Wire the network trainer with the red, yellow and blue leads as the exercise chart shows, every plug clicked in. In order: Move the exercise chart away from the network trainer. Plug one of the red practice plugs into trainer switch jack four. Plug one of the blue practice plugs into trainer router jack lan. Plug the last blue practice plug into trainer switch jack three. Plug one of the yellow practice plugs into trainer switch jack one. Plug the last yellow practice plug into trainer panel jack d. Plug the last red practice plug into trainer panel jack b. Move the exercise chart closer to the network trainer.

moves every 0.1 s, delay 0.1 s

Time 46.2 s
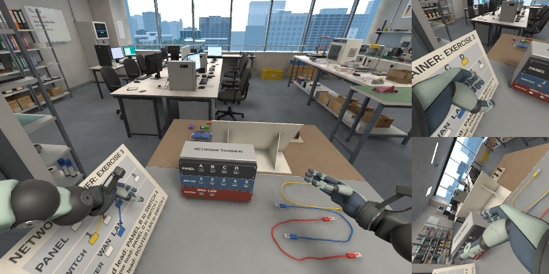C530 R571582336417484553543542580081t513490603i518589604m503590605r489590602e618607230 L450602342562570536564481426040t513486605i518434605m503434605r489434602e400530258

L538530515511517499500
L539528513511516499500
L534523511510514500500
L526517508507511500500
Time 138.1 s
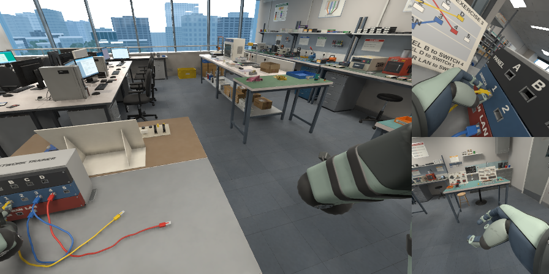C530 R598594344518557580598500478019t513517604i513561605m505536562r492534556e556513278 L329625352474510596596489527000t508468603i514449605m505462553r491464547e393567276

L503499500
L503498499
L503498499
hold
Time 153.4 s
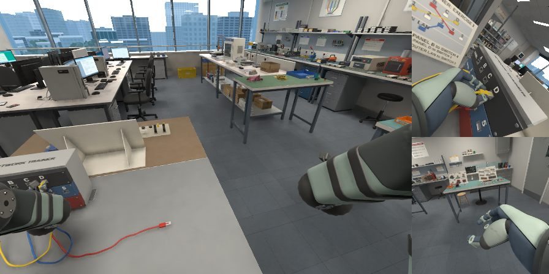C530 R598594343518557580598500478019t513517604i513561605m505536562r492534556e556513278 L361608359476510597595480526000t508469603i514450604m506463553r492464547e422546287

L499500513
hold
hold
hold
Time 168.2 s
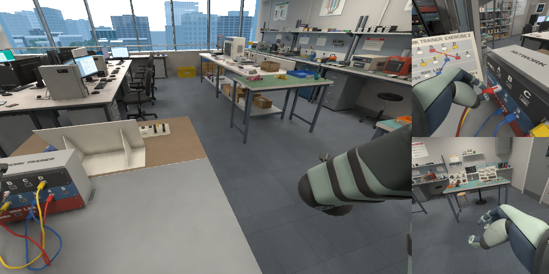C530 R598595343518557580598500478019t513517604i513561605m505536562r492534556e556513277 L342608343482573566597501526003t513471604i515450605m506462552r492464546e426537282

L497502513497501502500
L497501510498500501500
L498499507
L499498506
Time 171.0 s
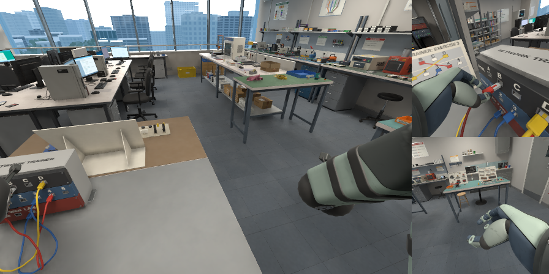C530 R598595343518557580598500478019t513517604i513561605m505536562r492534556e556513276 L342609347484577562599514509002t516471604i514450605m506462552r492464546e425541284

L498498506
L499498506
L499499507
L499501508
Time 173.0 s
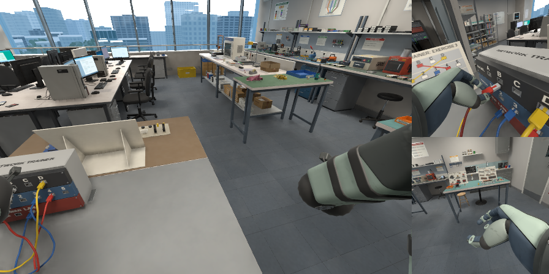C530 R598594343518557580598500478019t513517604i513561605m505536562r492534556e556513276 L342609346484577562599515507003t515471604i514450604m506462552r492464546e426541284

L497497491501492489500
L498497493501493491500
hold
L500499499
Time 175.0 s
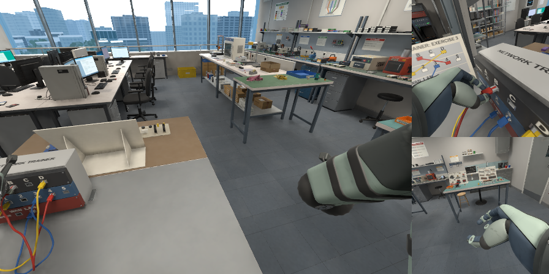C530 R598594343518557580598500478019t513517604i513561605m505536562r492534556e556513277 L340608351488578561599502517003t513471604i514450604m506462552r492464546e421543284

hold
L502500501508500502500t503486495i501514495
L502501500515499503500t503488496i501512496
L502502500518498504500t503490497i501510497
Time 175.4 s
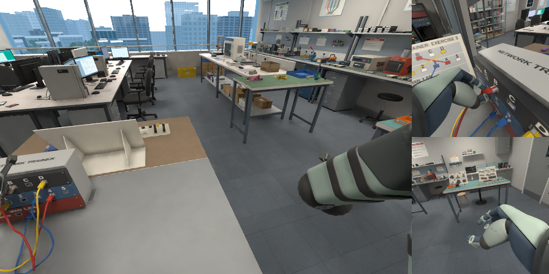C530 R598594343518557580598500478019t513517604i513561605m505536562r492534556e556513277 L340608351487576564598503517003t513471604i514450604m506462552r492464546e421543284

L501502500518498504500t503491498i502509497
L501502500519499504500t502492498i501508497
L501502500519499504500e498510505
L501502501519498504500t502492498i501507498
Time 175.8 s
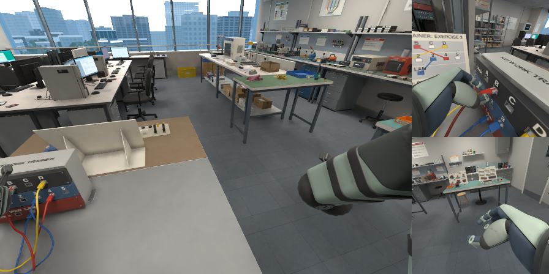C530 R598594343518557580598500478019t513517604i513561605m505536562r492534556e556513277 L340608351482556581598503521003t513472604i513450604m506462552r492464546e420543284

L502501501519498504500i501506498
L502501501519498504500
L501501501519499504500t501492497
L501502501519499504500
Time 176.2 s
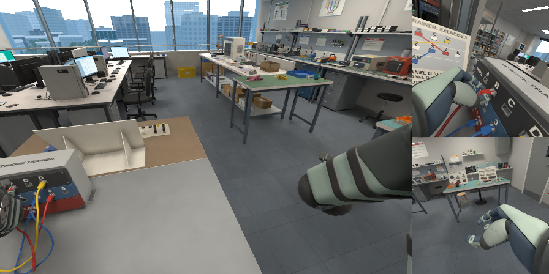C530 R598595343518557580598500478019t513517604i513561605m505536562r492534556e556513277 L340609351477533591597501524003t513471604i513449604m506462552r492464546e419548286

L501501501518499504500t501493498
L501500501512499503500
hold
hold
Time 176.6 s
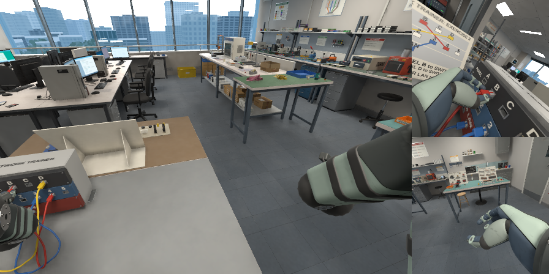C530 R598595343518557580598500478019t513517604i513561605m505536562r492534556e557513277 L340609351474511596597500526003t512471604i513449604m506462552r492464546e415554286

hold
hold
L500498501501500499500t502484495i502515495m500501501r500500502
L500497502t504474488i505525488m500501502
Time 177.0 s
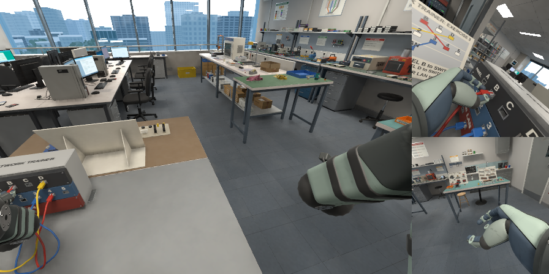C530 R598595343518557580598500478019t513517604i513561605m505536562r492534556e556513277 L340609351474510596596500526003t512471604i513449604m506462552r492464546e415555286

L499497504t505468483i506530483m500500501
L499498507r499500500
L500498509m500499499
L500498511t506469483i506531483
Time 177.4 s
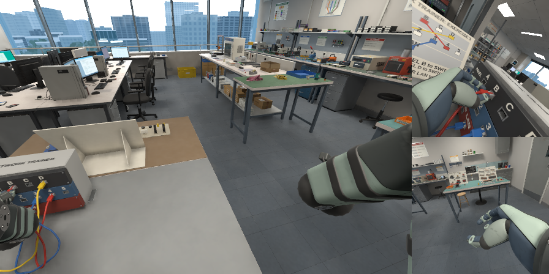C530 R598595343518557580598500478019t513517604i513561605m505536562r492534556e556513277 L340609352474510596596499527001t511470603i514450604m506462554r492464547e414555287

L499499512t506469483i506531482
L499499512
hold
hold
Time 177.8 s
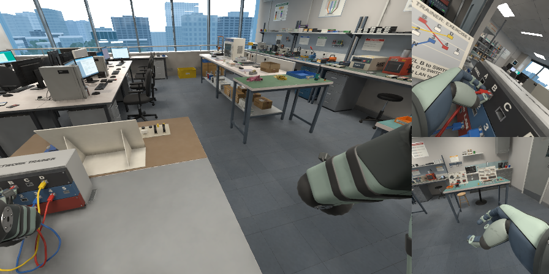C530 R598595344518557580598500478019t513517604i513561605m505536562r492534556e556513278 L339609354473510596596499527001t510469603i514450605m506462553r491464547e414556288

L500499508
L500499508501501500500
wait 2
L501499505
L501499501
L501499499
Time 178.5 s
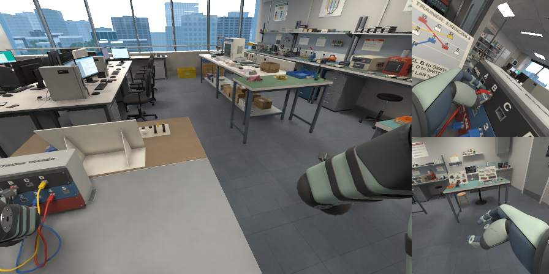C530 R598595344518557580598500478019t513517604i513561605m505536562r492534556e556513278 L339609354474510596596499527001t510469603i514450605m506462553r491464547e414556288

L502498498e503499501
L502498498
hold
hold
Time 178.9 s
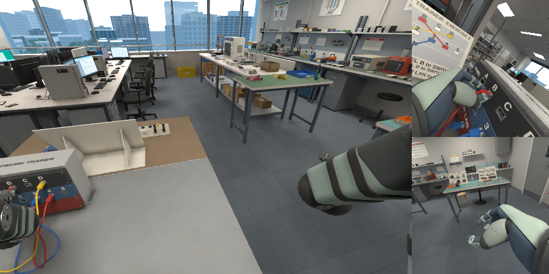C530 R598595343518557580598500478019t513517604i513561605m505536562r492534556e557513277 L340609352474510596596499526001t510469603i514450605m506462553r491464547e415555286

L502498498
L502498497
hold
hold
L502498496
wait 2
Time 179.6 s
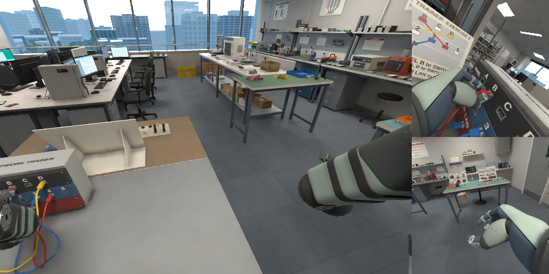C530 R599594343518557580598500478019t513517604i513561605m505536562r492534556e557513276 L340609352474510596597498526001t510469603i514450605m506462553r491464547e416554286

L502498498
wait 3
Lt506468483
L502498497t506475488i505526487m500501501r501500501
L502498495t503493497i501509496m500503504r501501504
Lt502510501i499493500m500501508r501502508
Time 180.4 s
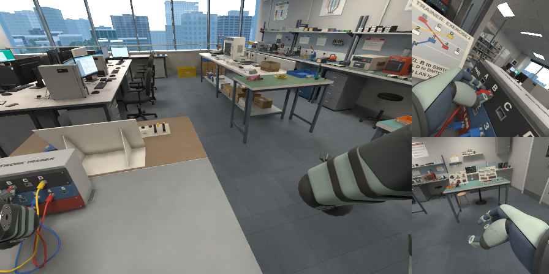C530 R599594343518557580598500478019t513517604i513561605m505536562r492534556e557513276 L340609352474510596597498526001t510470603i513449605m506463553r491464547e416554286

Lt502513501i499489500m500500505r500502507
Lt502514501i500489501m500500503r500501507
Lt501508501i500494501m499500502
Lt500502500m499500503r500500504
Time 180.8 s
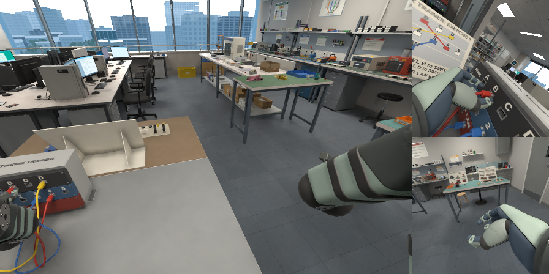C530 R598594343518557580598500478019t513517604i513561605m505536562r492534556e556513277 L340608351474509596597499526019t513482604i513439605m506464560r492466555e415554286

Li500501500
hold
L500498499r499500501
L500498498r499500500
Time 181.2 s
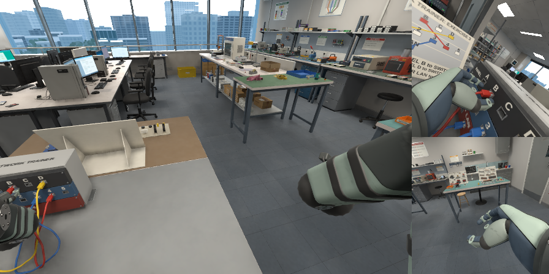C530 R598595343518557580598500478019t513517604i513561605m505536562r492534556e556513277 L340609351474510596597499526019t513483604i513438605m505464562r492467557e415554286

L500498498
L502496494
L504492487t500501500i500499500r500499500
L510484475t500505500i500496500
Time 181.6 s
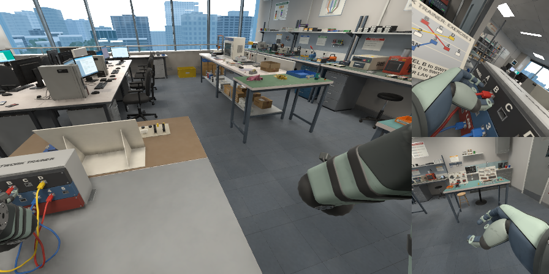C530 R598595343518557580598500478019t513517604i513561605m505536562r492534556e556513276 L341607350474509596597499526019t513483604i513438605m505464562r491467557e415553286

L516477465t500506500i500494500r501500499
L523475470496503497500
L527477483490506493500e530459487
L531478493486508491500e536461485
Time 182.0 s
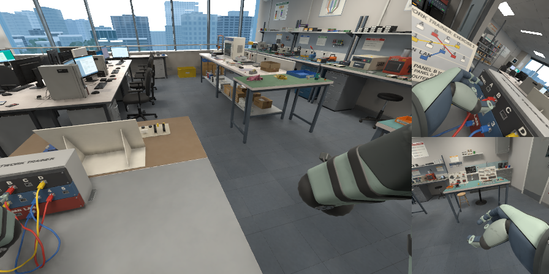C530 R599594343518557580598500478019t513517604i513561605m505536562r492534556e557513276 L346600339476512596597498525027t512488604i513433605m505464562r492466556e419540280

L534479498485509490500e533463481
L535479499486509490500
L535479499486509490500
L535480498486510491500
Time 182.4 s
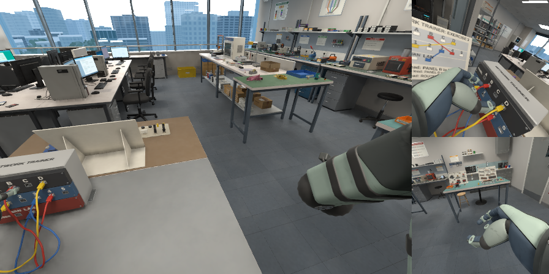C530 R598595343518557580598500478019t513517604i513561605m505536562r492534556e556513277 L362592337492536593598487513028t513489604i513433605m505464562r492466556e432524272

L535479499486510491500
L535479499486509490500
L534480500486509490500
L535480500485510490500
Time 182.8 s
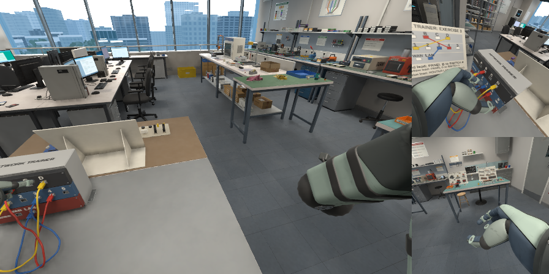C530 R598595343518557580598500478019t513517604i513561605m505536562r492534556e556513277 L377584337510554584597476504028t513489604i513432605m505464562r492466556e440514261

L534480500485509491500
L534480500486509491500e512495488
L534481500486509490500
L534481500486509490500
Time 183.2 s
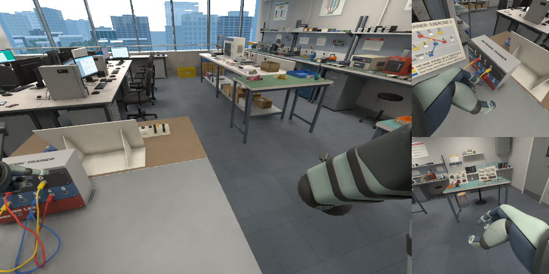C530 R598595343518557580598500478019t513517604i513561605m505536562r492534556e556513277 L392576337528567569593464498028t513489604i513432605m505464562r492466556e446509253

L533481500486509490500
L529484500487508492500
L523487499490506494500
L513492499495504496500
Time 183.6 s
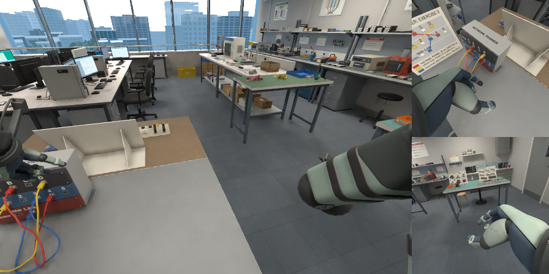C530 R598595343518557580598500478019t513517604i513561605m505536562r492534556e556513277 L406569337543575551588453495028t513489604i513432605m505464562r492466556e446508250

L505497499498502498500
hold
hold
hold
hold
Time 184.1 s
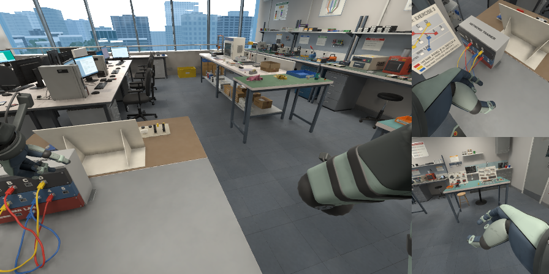C530 R598595343518557580598500478019t513517604i513561605m505536562r492534556e556513277 L408568336546575547587450494028t513489604i513432605m505464562r492466556e445508250

L500499498 B500501500
B501506503
B503514506
B505524510
B507532514
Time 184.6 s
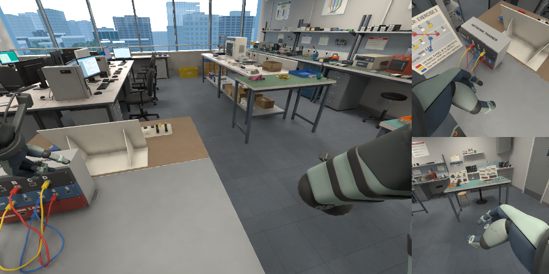C530 R598595343518557580598501478019t513517604i513561605m505536562r492534556e556513277 L407567336546575547587451494028t513489604i513432605m505464562r492466556e444508250

B508540518
B510548520
B510554522
B511559525
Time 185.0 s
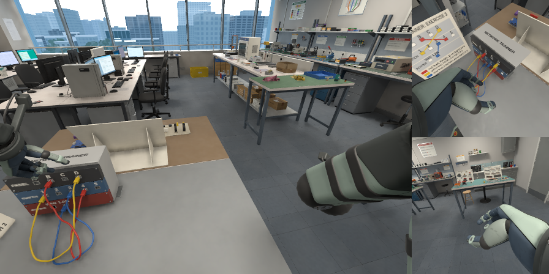C530 R598595343518557580598500478019t513517604i513561605m505536562r492534556e559513276 L407568336546575547587450495028t513489604i513432605m505464562r492466556e447508250

B512563528
B513566529
B513569530
B513569530
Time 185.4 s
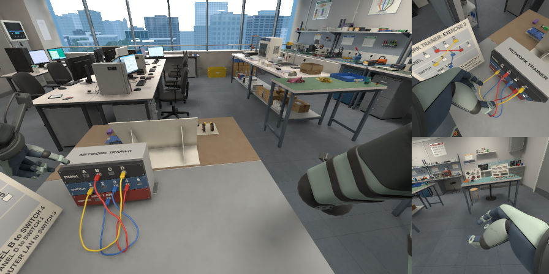C530 R598595343518557580598500478019t513517604i513561605m505536562r492534556e560513276 L408568336546575547587450494028t513489604i513432605m505464562r492466556e449508250

B513569530
B513568529
B512566528
B511560526
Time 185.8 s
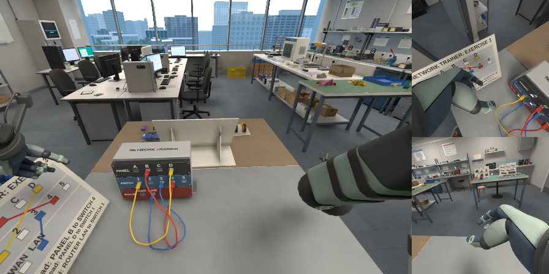C530 R598595343518557580598500478019t513517604i513561605m505536562r492534556e561513276 L408568336546575547587450494028t513489604i513432605m505464562r492466556e449508249

B511555524
B510550522
B508543519
B507536516
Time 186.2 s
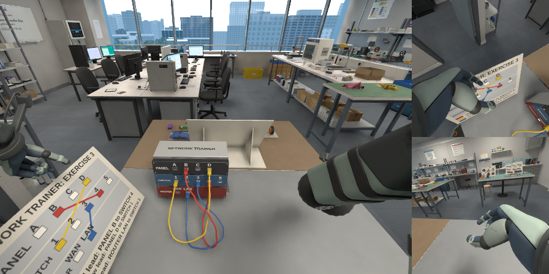C530 R599594343518557580598500478019t513517604i513561605m505536562r492534556e557513277 L408568336546575547586450494028t513489604i513432605m505464562r492466556e446508249

B506526511
B504518508
B502509504
hold
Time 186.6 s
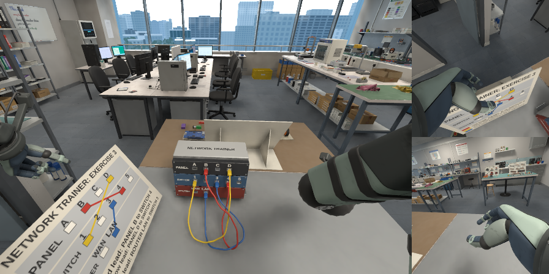C530 R599594343518557580598500478019t513517604i513561605m505536562r492534556e559513276 L409568336546575547586450494028t513489604i513432605m505464562r492466556e447508249

hold
hold
hold
hold
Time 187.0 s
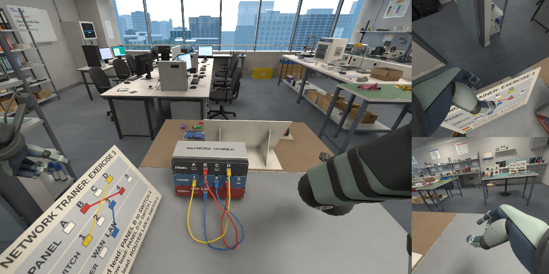C530 R598595343518557580598500478019t513517604i513561605m505536562r492534556e556513277 L408568336546575547587450494028t513489604i513432605m505464562r492466556e445508249

hold
Lt500503501i500496501m500500505r500500501
Lt500510501i502489501m500497519r500502512
Lt500517500i504484500m499479537r498491534
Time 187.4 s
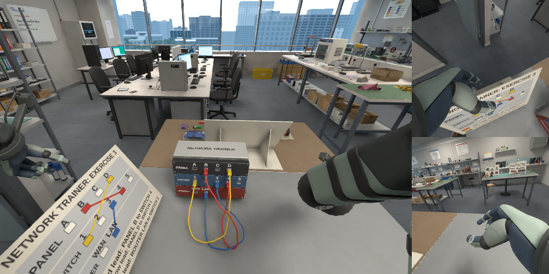C530 R598595343518557580598500478019t513517604i513561605m505536562r492534556e556513277 L408568336546575547587450494031t512490605i513430606m505464565r492467557e445508249

Lt500518498i504486498m498452536r497458545
Li503489498m498450523r496444532
Lm500471507r499454512
Lm501486499r501478499
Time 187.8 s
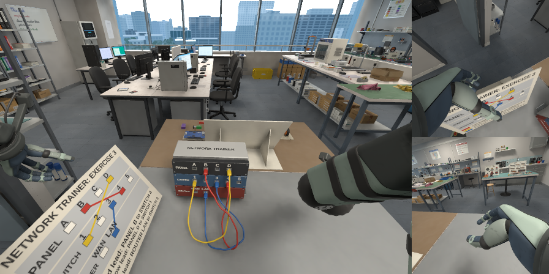C530 R598595343518557580598500478019t513517604i513561605m505536562r492534556e556513277 L408568336546575547587450494080t512509604i517414605m503418606r488424604e445508249

Lr501492498
hold
Lm500499500r500498500
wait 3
L490515503500504500500t500493501i500504501m500504500r500504500
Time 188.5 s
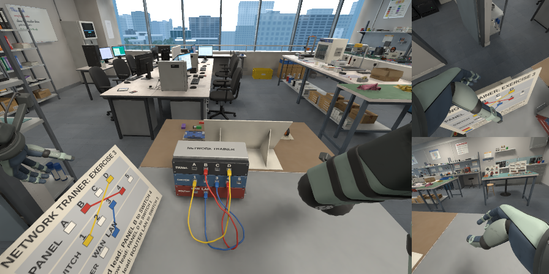C530 R598595343518557580598500478019t513517604i513561605m505536562r492534556e556513277 L408568336546575547587450494081t512510603i517412605m504410605r489410602e445508249

L482531506500507500500t500489501i500507501m500507500r500507500
L486538505500505499500t500487501i500509500m500510500r500510500
L497534502500503500500t500488500i500506499m500510500r500510500
L503520499t500489500m500511500r500511500
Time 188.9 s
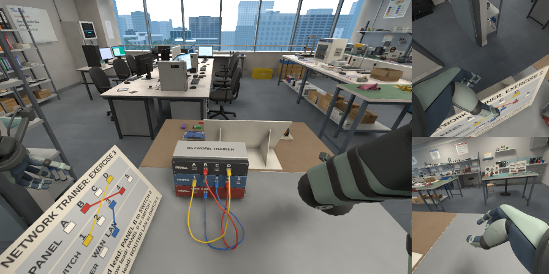C530 R598595343518557580598500478019t513517604i513561605m505536562r492534556e556513277 L403578338549575544586450489069t513500605i517421607m504417605r489417602e440510255

Lt500495500i501504499m500511500r500511500
Lt500496500m500505500r500504500
Li500504500m500505500r500504500
Lt500498500i500505500r500503500
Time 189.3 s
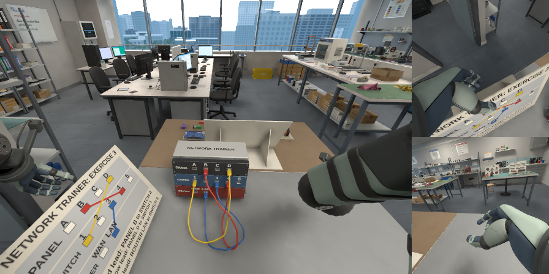C530 R598595343518557580598500478019t513517604i513561605m505536562r492534556e556513277 L404583338550575543586450488050t513491605i518427605m504429605r489429602e440511256

Lt500499500i500501500m500501500r500504500
L503506499t501490499i500505500m500502500r500505500
L508516498501500499500t500498500i500502500m500503500r500503500
L512522497t500496500i500505500m500505500r500504500
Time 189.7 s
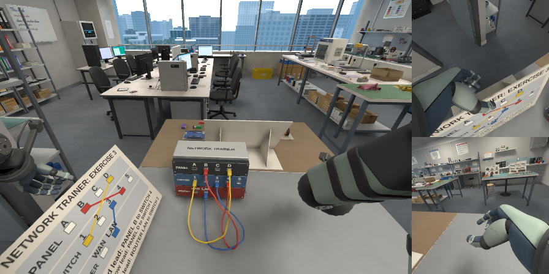C530 R598595343518557580598500478019t513517604i513561605m505536562r492534556e556513277 L405584338550575543586450488044t513488604i518430605m504432605r489433602e441511257

L512522497i500505500m500505500
L509515498t500495500i500503500m500501500
L504506498t501483497i500509499m500504499
Lt500499500i500502500m500501500
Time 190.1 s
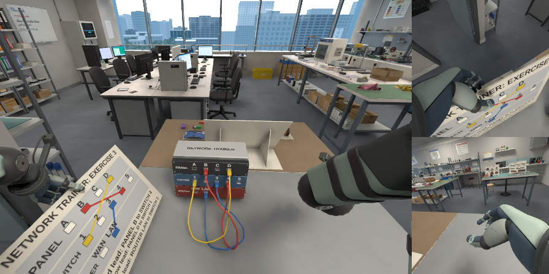C530 R598595343518557580598500478019t513517604i513561605m505536562r492534556e556513277 L409593338550574544585450488035t513484604i518436605m504437605r489436602e442512259

Lt500502500r500501500
Lt499503501i500501500m500502500r500504500
Lt500498500i500505500m500505500r500506500
L500500499t500497500r500506500
